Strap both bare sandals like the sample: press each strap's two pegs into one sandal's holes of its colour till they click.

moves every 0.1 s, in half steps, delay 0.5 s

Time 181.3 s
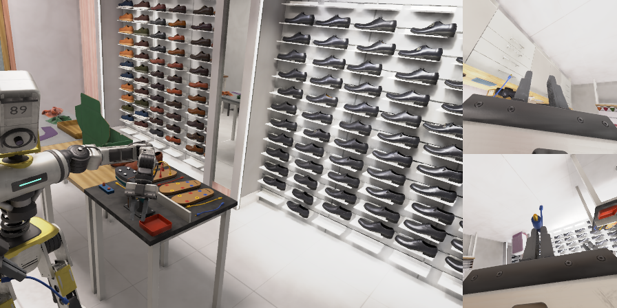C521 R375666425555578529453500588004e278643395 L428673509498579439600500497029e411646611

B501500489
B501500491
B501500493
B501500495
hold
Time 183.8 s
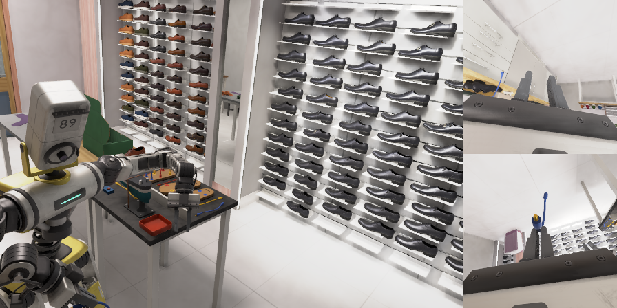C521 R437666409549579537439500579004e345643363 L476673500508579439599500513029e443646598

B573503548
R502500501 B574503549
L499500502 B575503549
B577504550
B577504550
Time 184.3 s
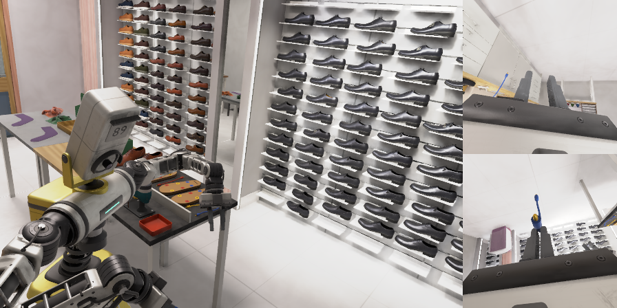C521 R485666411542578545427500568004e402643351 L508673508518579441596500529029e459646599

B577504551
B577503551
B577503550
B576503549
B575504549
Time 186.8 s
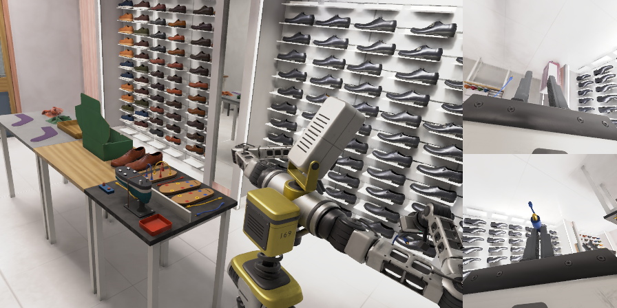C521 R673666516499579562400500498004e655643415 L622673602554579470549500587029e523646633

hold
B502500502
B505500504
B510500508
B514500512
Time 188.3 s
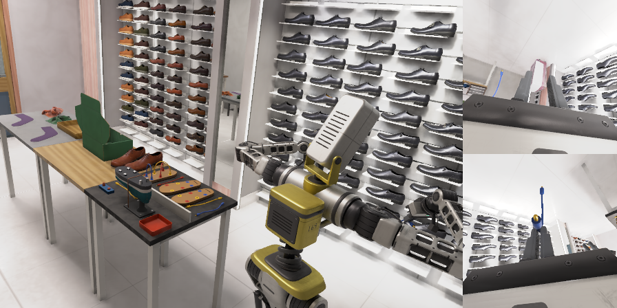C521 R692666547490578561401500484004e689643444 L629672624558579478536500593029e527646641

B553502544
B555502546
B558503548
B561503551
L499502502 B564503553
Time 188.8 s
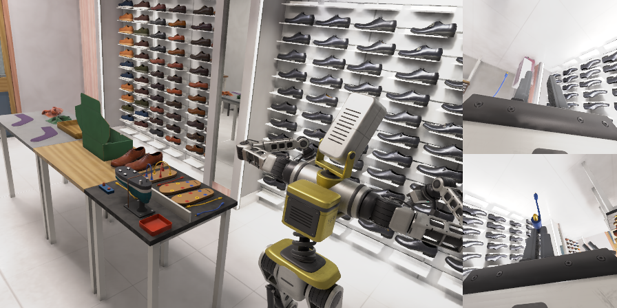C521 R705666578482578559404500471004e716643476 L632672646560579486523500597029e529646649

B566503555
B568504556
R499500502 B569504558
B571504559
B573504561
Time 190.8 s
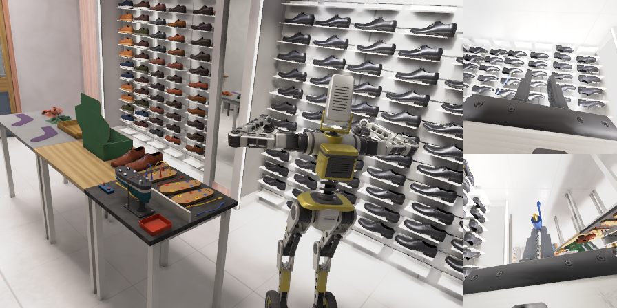C521 R682666783443578524461500408004e767643726 L583673771549579537440500580029e515646693

B569504558
B567503556
B565503554
B563503552
B561503550
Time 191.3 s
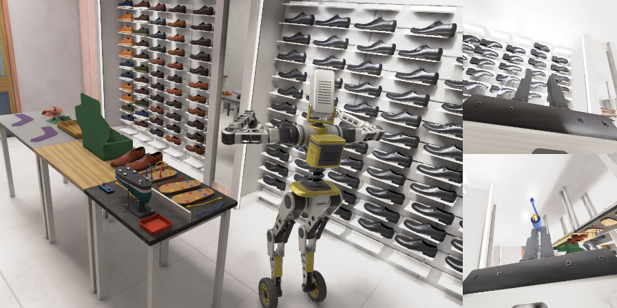C521 R648666827439579511483500401004e744643791 L555673792540579547423500564029e506646702

B558503548
B555502546
B552502543
B549502541
B545502538
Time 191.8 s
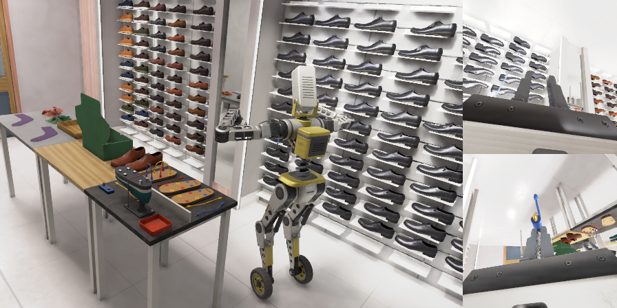C521 R611666858438579498503500400004e712643842 L526673806529579554412500548029e496646707

B542501535
B539501532
B536501530
B532501527
B528500523
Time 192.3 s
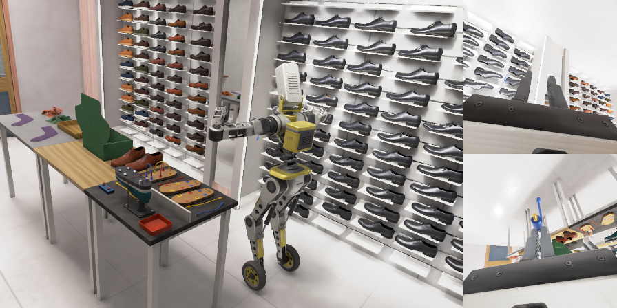C521 R577666877439579488519500402004e680643877 L502673812521579558406500533029e488646710

R503498499 B524500520
B520500517
R502500501 L501500503 B516501514
B513500511
B509500507
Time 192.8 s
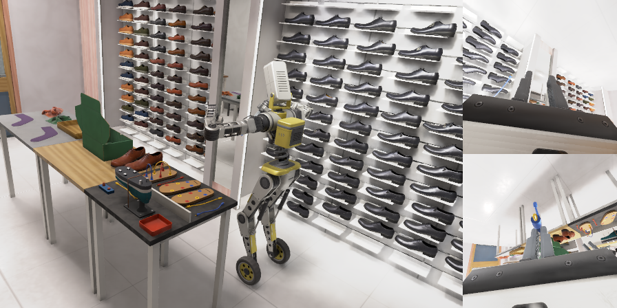C521 R553666887441579482529500404004e655643897 L485673814514579560403500523029e482646711

B505500504
L501498498 B502500503
R501498498 B503500510
B507500521
L498502499 B512500534
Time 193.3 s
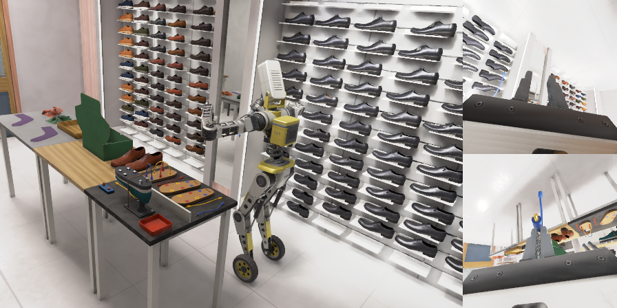C521 R542666890442579479534500406004e644643906 L477673815511579560402500518029e479646712

B516501544
R498500499 B519501554
R496500498 B522501562
L498500499 B524501569
B526502574
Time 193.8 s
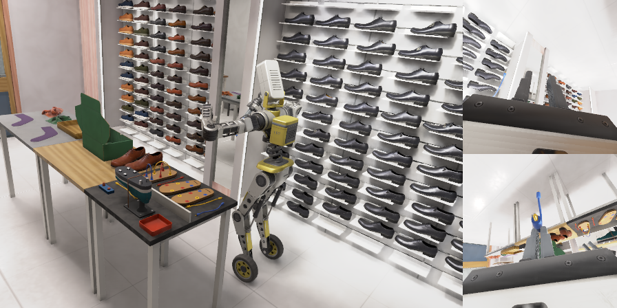C521 R534666889443578476539500408004e634643911 L474673810508579561401500512029e481646707

L499500497500498500500 B527502578
B528502580
B528502581
B527502579
B526502576
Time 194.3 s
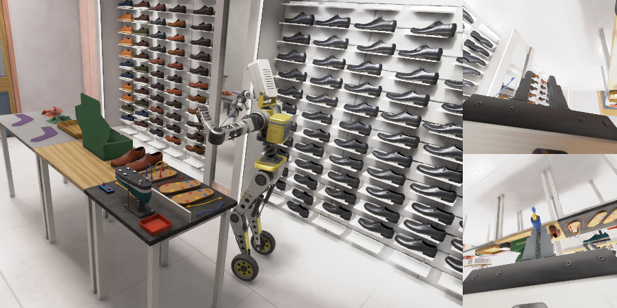C521 R502666881450578463560500420004e594643925 L462673790493579561401500489029e493646691

B524502571
B522502564
B520501556
B517501547
L501500503 B513500537
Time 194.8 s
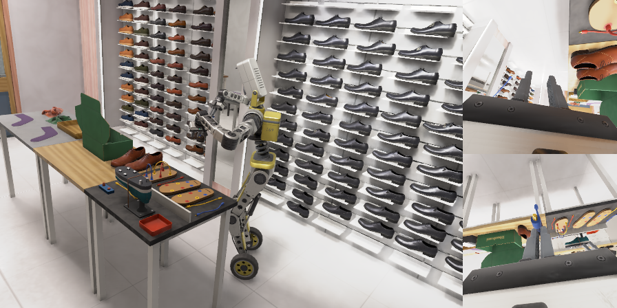C521 R466666860463579450580500440004e541643929 L454673761475579556408500460029e513646676

B509500526
R504498502 L501498503500502500500 B505500515
R503500504
L499500502
hold
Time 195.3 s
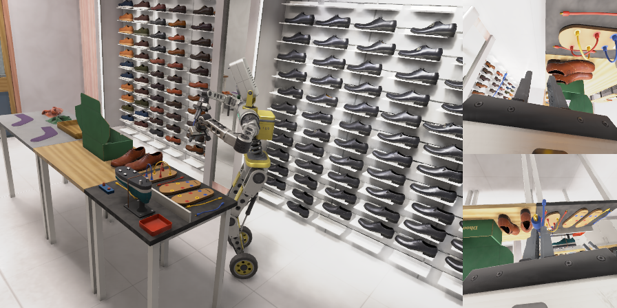C521 R445666841473579444590500457004e506643923 L454673741465579551418500443029e528646670

hold
hold
hold
hold
hold
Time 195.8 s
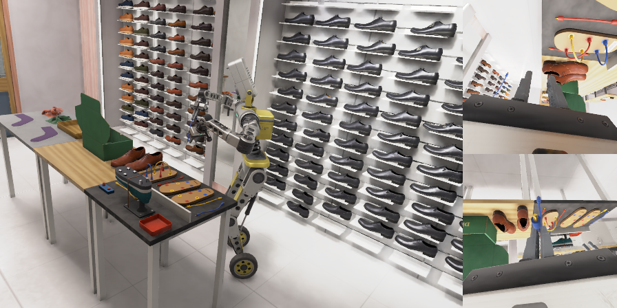C521 R444666838475578443591500460004e502643922 L454673739464579550419500441029e530646669

hold
hold
hold
hold
hold
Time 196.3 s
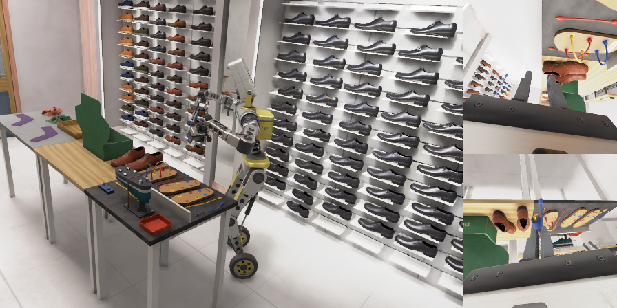C521 R444666838475578443591500460004e502643922 L454673739464579550419500441029e530646669

hold
hold
hold
hold
hold
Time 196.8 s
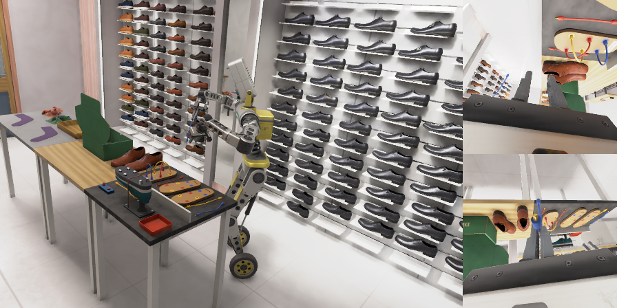C521 R444666838475578443591500460004e502643922 L454673739464579550419500441029e530646669

hold
B501500504
B504500512
B508500523
B512500533
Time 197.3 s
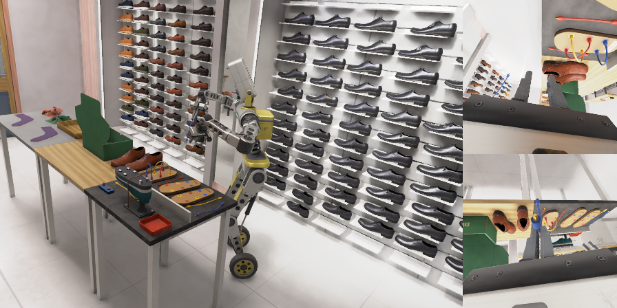C521 R444666838475578443591500460004e502643922 L454673739464579550419500441029e530646669

R499500497 B516501542
R499500497 L501500498 B519501551
B521501559
B523501565
B525502571
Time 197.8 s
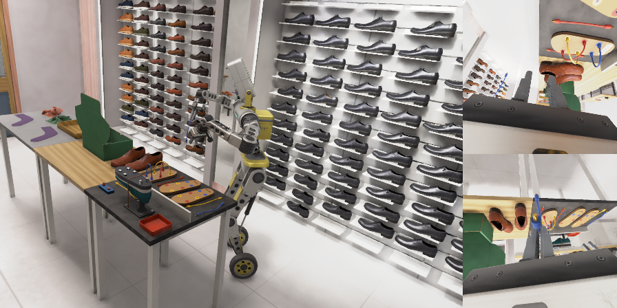C521 R439666831478578442594500465004e492643919 L455673733461579548423500436029e535646668

B527502576
R499500497 L501502498 B529502579
B530502581
B530502583
B529502583
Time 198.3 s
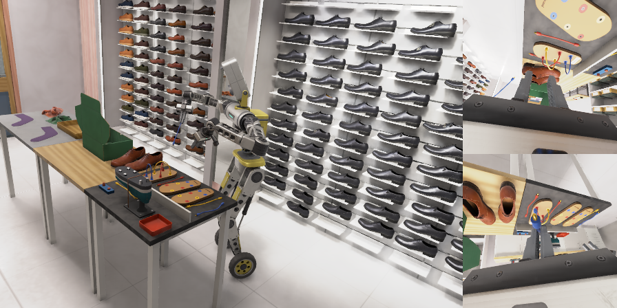C521 R423666804492578439599500487004e455643901 L461673712451579538439500421029e553646666

B528503581
B528503578
B527502574
B525501569
B522501562
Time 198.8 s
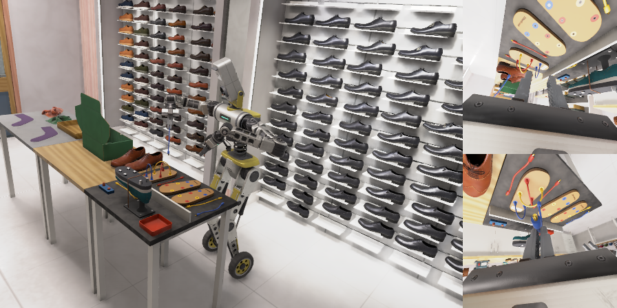C521 R412666762510579439599500517004e414643864 L476673685442579522465500406029e578646669

B520501555
B517501548
R499500502 L498500499 B514501539
B510500529
L499498502 B507500519
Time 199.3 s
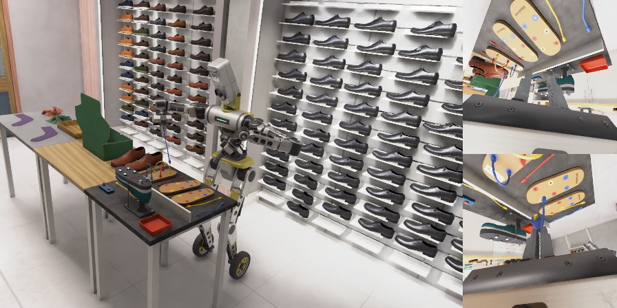C521 R413666724526579444591500542004e388643823 L495673667439579506491500400029e598646679

B503500510
R499500502 L497500501
hold
hold
R500500500
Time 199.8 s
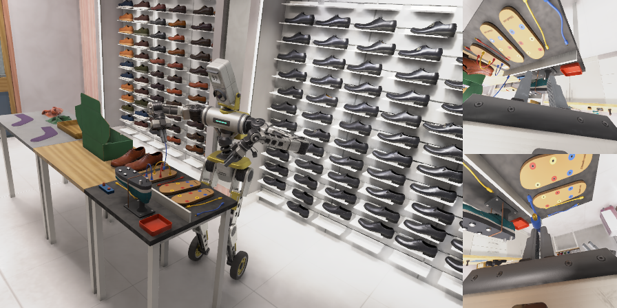C521 R418666706533579448584500554004e380643801 L506673660438579498504500400029e606646685

hold
hold
hold
hold
hold
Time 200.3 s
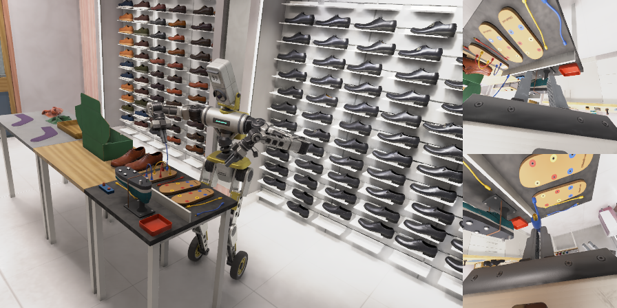C521 R418666705533578448584500554004e380643801 L506673660438579497505500400029e606646685

hold
hold
hold
hold
R513486496503500495500 L485500503496508498504
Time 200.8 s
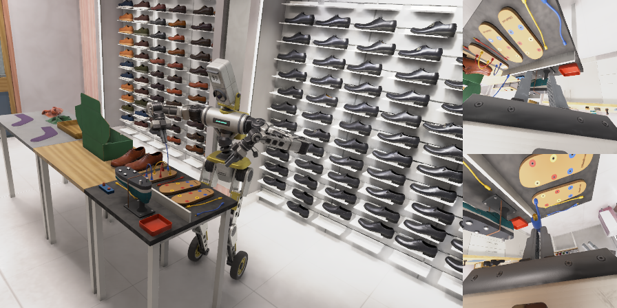C521 R418666705533578448584500554004e380643801 L506673660438579497505500400029e606646685

R528474490504500488500 L468502506492516494500
R545474483508500480500 L452506506490520493500
R563484479510498472500 L441512510490520493500
R576508474511498470500 L433522512492520494500
R579534474511498470500 L431530511492518494500
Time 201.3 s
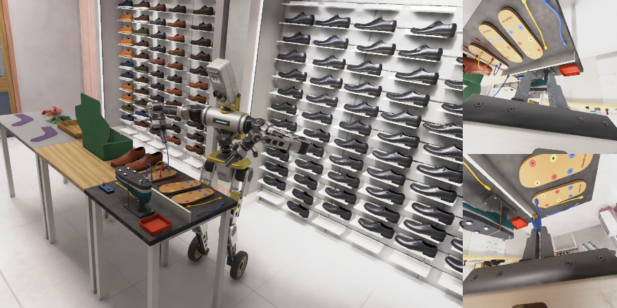C521 R419665705535578448584499554004e380643799 L505673660439579498503499400033e605647684

R571556476510498472500 L435540511491518495500
R560570479510498476500 L440548512491518495500
R549582485508498480500 L447558511493516496500
R538588488507498483500e509538487 L453564507495514497500
R527584491506498485500e508534493 L461570507495514497500
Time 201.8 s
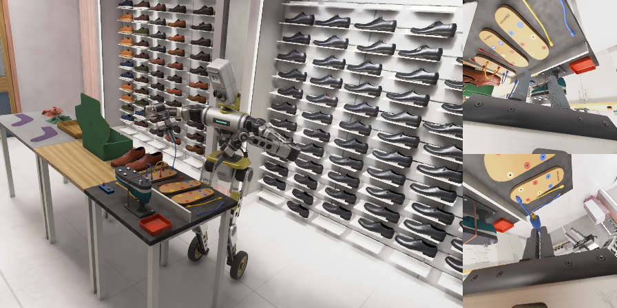C521 R436665699553573456580474554004e379647786 L490677663444583502484492402033e588654672

R522576493506498489500 L468572506495512497500
R513564496505500491500 L475572505495510497500
R508550497503500495500 L480568503496510498500
R505534498502500496500 L487554502498508499500
R504524500502500496500 L493538501498504499500e490508502
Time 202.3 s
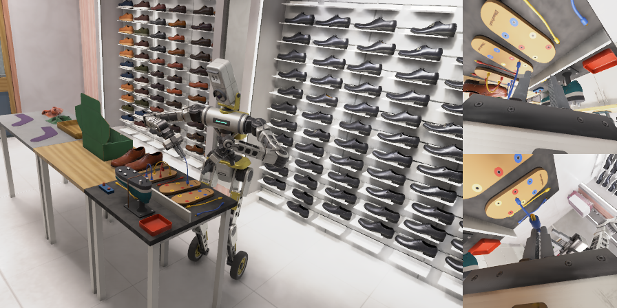C521 R448686695567565463573456553004e381658781 L476693665448585505469486406033e575662668

R503516499 L497524501498502499500
R500510500 L498514499
R500506500
hold
hold
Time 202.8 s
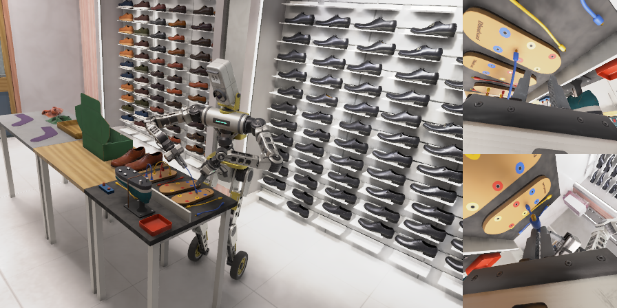C521 R451698695570562465570450552004e382664780 L471709666450586506462485409033e570668669

hold
L503514524512500495500
L505530550522498489500
L500544556527496487500
L494548551529496488500
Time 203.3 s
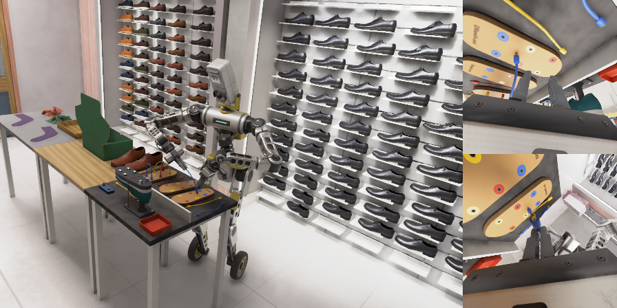C521 R451700695570562465570450552004e383664780 L471711666450586506462484409033e570668669

L490548537521496490500
L487542525512498495500
L488530514
L491522509
L494512503500500500500
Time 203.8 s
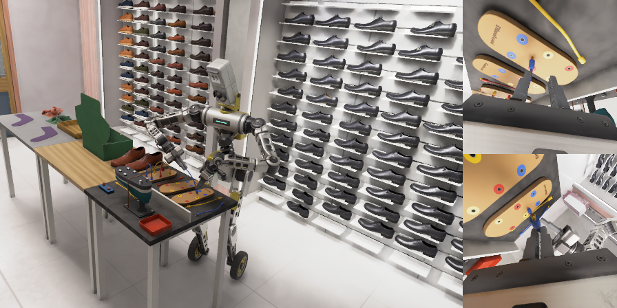C521 R451700695570562465570450552004e383664780 L471719676457588521463504407033e567672670

hold
hold
hold
L500500500500500500467
hold
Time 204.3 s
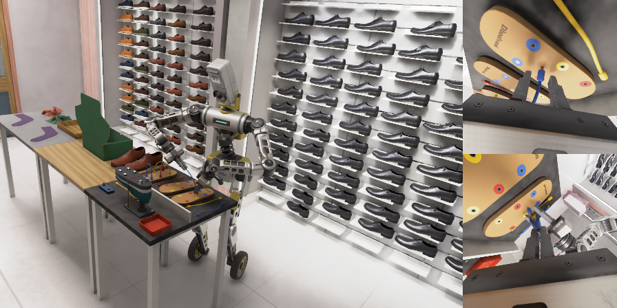C521 R451700694570562465570450552004e383664780 L468726680459587525464510407033e563676671

hold
hold
hold
hold
R500500500497496501500 L500470500
R502500501495490502500 L500436500
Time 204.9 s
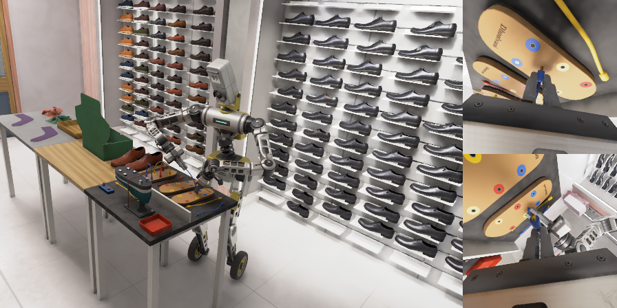C521 R451700695570562465570450552004e383664780 L468726680459587526464510407011e563676671

R503500504492486503500 L500408500
R504500505487480504500 L501396503
R506502505483474507500 L503400511499496497500
R508506506480470508500 L505416521497492496500e494458481
R509512509480470508500 L508444533496488495500
R508516511478468507500 L510470541494488495500
R510524512478468507500 L510490546494486495500
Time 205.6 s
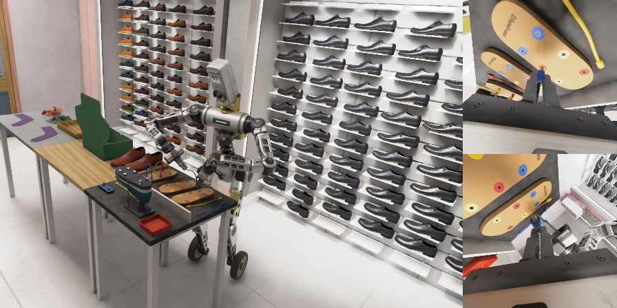C521 R451700695572561467566454559004e383665779 L468712680459588525464510407011e563670668

R511532510477468509500 L512500547494486495500
R511544510479468510500 L510508546494486495500
R511554510480468508500 L508518540492486494500
R508568511480468508500e514522487 L507538531492486494500
R507576508478470507500 L506554519493488496500
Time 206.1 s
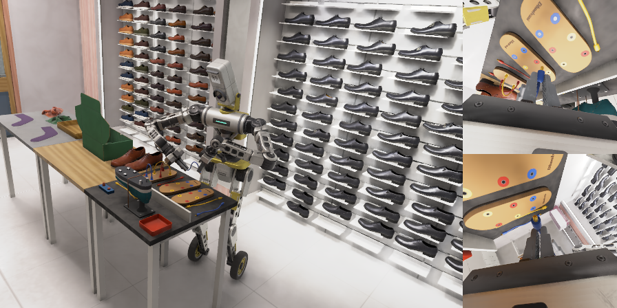C521 R453702697576561477548471583004e385669777 L470696688460590518473507404011e561664665

R504570505483476507500 L504560509496492498500
R503556504487482507528 L501554503498498499500
R502532501492490503500 L500534500
R500512500497496501500
R500500500
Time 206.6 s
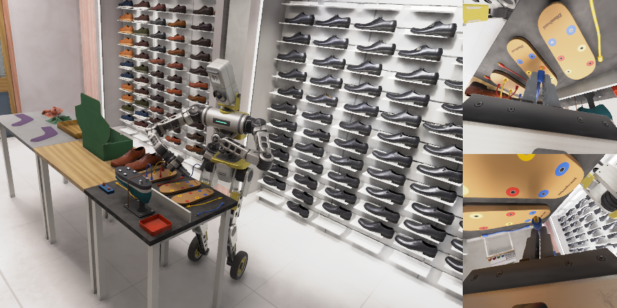C521 R455717700577563488523491597004e388675774 L473701698463593506486501401011e557667666

hold
L500500500
hold
hold
R483486502
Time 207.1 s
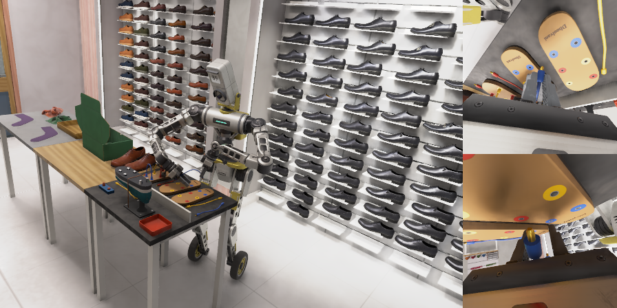C521 R456726700577564491512500599032e391678772 L473711699464593504488500401011e558671668

R464470504
R453456505498506504500
R451450504498510508500
R453456503498520512500
R457466500496528516500
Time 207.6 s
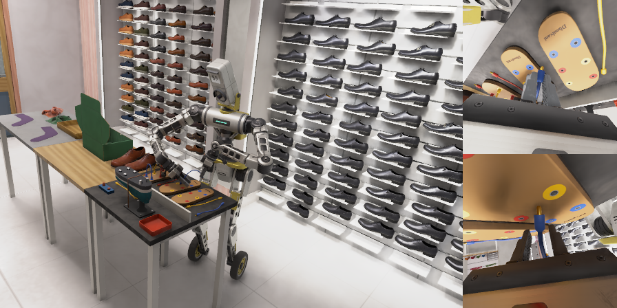C521 R456726701576564491512500599032e390678773 L473711698464593504488500401011e558671668

R458478503494530520500
R454482501494530520500
R454488501496532521500
R455494499496532521500
R462498500494532520500
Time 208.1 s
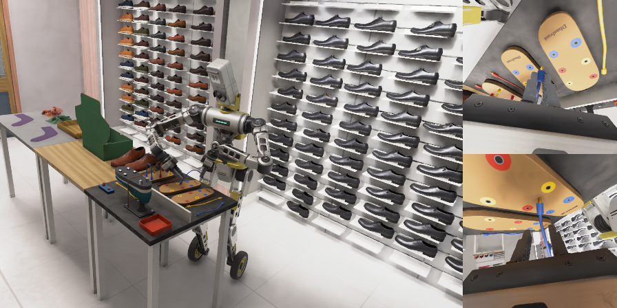C521 R444715702570569482522502597032e384669782 L473711699464593505488500401011e558671668

R470498502495530518500
R483498502496518512500e497484514
Re499492502
hold
hold
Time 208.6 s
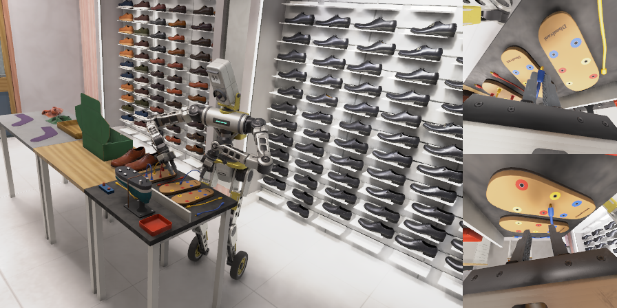C521 R432712702548579461548513587032e382661792 L473711699464593505488500401011e558671668

R525514508509502500500
R550528517516504499500
R561544516521504499500
R556550509522504500500
R543548500518502500500
